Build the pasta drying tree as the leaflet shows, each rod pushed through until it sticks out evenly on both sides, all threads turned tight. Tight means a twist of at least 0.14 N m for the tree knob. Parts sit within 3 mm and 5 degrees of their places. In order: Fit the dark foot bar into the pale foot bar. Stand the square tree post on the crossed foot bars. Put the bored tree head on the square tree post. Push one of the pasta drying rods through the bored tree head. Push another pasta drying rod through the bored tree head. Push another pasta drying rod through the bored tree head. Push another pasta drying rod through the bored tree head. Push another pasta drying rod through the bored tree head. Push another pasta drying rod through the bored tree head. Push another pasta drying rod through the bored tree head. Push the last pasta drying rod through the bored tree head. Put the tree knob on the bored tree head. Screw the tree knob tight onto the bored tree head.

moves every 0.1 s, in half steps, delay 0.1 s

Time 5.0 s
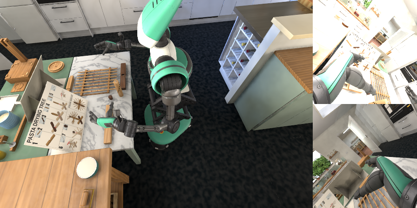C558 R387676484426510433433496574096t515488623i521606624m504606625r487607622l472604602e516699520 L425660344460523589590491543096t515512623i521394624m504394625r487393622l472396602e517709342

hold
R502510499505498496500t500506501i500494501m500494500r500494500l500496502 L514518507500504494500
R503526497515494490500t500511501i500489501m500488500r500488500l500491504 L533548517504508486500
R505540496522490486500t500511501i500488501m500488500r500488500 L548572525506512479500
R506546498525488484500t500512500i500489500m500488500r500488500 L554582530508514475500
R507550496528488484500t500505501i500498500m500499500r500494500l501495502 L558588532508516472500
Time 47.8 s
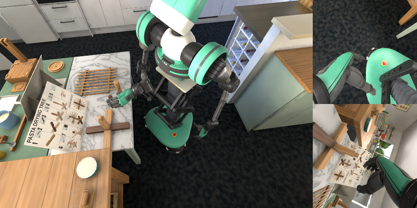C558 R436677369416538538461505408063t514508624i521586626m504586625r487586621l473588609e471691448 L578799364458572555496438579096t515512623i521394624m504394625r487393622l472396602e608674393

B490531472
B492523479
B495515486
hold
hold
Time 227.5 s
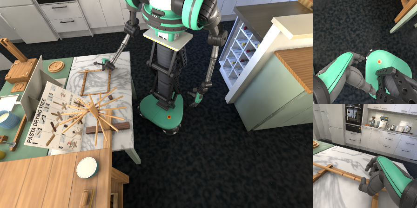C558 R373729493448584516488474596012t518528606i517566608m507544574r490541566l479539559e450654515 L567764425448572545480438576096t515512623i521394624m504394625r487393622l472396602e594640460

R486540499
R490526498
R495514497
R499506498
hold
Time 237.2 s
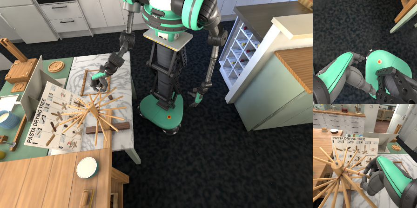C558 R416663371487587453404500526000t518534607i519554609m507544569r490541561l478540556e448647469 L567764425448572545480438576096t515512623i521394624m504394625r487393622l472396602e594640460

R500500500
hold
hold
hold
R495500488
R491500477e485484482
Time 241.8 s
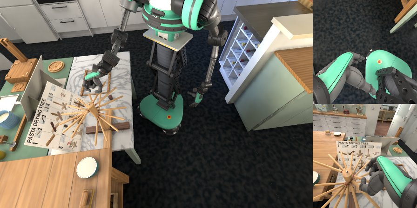C558 R413654364487587453403500526011t517529607i518566608m506543574r490540566l479539559e438638461 L567764425448572545480438576096t515512623i521394624m504394625r487393622l472396602e594640460

Rt501493509i499509511m500501509
Rt501481517i500522517m499514535
Rt501468516i503534513m499537547
Rt500469508i506529505m500558539
Rt498478500m501551517
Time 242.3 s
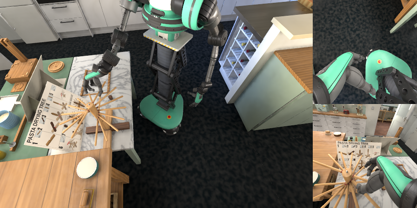C558 R413654364487587453403500526061t518504625i518595626m505565617r490540566l479539559e438638461 L567764425448572545480438576096t515512623i521394624m504394625r487393622l472396602e594640460

Rt497489498i504506499m501526502
Rm501510499
hold
hold
R503486534491496508500t499505501i500494501m500493500e481520540
R507472570482488515500t499511501i500489501m500488500e466536584
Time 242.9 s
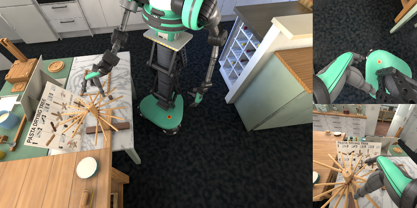C558 R413654364487587453403500526096t516488623i524606624m506606625r490540566l479539559e438638461 L567764425448572545480438576096t515512623i521394624m504394625r487393622l472396602e594640460

R507468599479484518500t500512501i500488500m500488500e459542616
R505468605477482519500t500513500i500493499m500488500e461532627
R501478609481482518500t500512500i500493499m500488500e460520636
R497490608487482519500t500511500i500489500m500489500e461504640
R493510603494484518500t500509500i500494500m500497499e466488639
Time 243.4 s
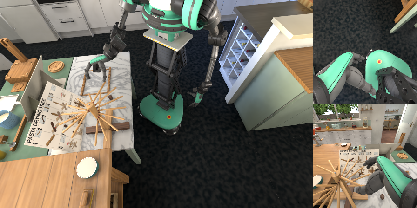C558 R415646386482576437402488513070t515505624i523591625m506588625r490540566l479539559e429646489 L567764425448572545480438576096t515512623i521394624m504394625r487393622l472396602e594640460

R490530597500486516500t500501500i500499500m500499500e469474634
R490550587506490510500t500501500i500498500m500499500e476466617
R491566579512492508500t500508500i500494500m500494500r500500499l500500499e483462598
R490580566517494504500t500501500i500498500m500498500r500500501l501500500e488464576
R491588555520494502500t500504500i500498500m500497500r501500500e492472556
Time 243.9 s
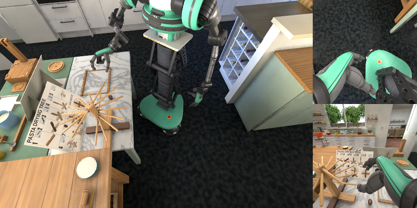C558 R413655410481574436403477502054t515513624i523582625m506581625r490540566l479539559e423640521 L567764425448572545480438576096t515512623i521394624m504394625r487393622l472396602e594640460

R491594545523496499500t500497500i500501500m500502500r500500501l500500501e497482537
R491598536526496499500e501492520
R490600529529498497500e505502503
R488602520530500495500e508512491
R487596506530500493500t500499500e509520474
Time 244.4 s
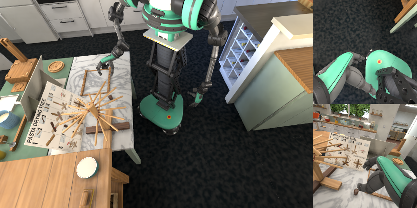C558 R411680423484586452403478493053t515513624i523581625m506581625r490540566l478539560e422636530 L567764425448572545480438576096t515512623i521394624m504394625r487393622l472396602e594640460

R484586490532500491500e508526457
R480574473535500489500
R475566458535500489500
R476560450535500489500
R477558448534502487500
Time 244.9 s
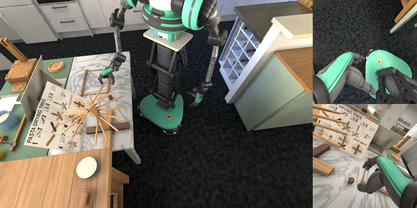C558 R407703420492597479401489488054t515512624i523581625m506582625r490540566l478539560e425642517 L567764425448572545480438576096t515512623i521394624m504394625r487393622l472396602e594640460

R482554457528502490500
R487548469520500493500
R491538484510500497500
R495524494
R500512500
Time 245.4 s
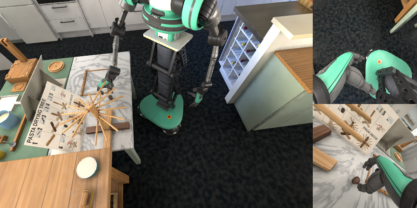C558 R402716412500600500401500488054t515512624i523581625m506582625r490540566l478539560e428646498 L567764425448572545480438576096t515512623i521394624m504394625r487393622l472396602e594640460

hold
R500502500
hold
hold
hold
